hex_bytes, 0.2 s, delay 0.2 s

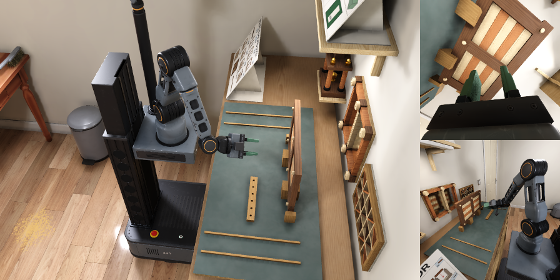R 140 1130 1051, 97 24 10, 10 -71 70, 40. Base. Camera 1322, -2 72 70, 100 3 0

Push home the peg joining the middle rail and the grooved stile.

done
